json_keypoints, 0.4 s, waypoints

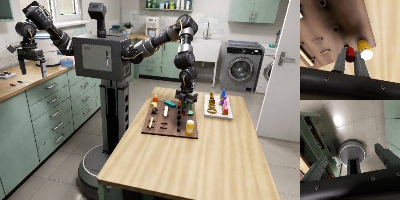R 585 -94 323, 0 0 -100, 0 -100 0, 110. L 338 635 125, 0 0 -100, 46 89 0, 19. Base. Camera 1441 753 665, -88 -25 -40, -29 96 3
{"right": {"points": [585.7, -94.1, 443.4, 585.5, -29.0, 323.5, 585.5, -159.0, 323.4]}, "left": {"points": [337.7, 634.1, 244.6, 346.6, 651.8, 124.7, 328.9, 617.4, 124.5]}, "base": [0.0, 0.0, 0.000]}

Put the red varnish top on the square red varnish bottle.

{"right": {"points": [585.3, -93.0, 443.6, 585.3, -28.1, 323.6, 585.1, -158.1, 323.7]}, "left": {"points": [251.0, 706.9, 245.0, 250.4, 716.8, 125.0, 250.8, 696.8, 125.0]}, "base": [0.1, 0.0, 0.001]}
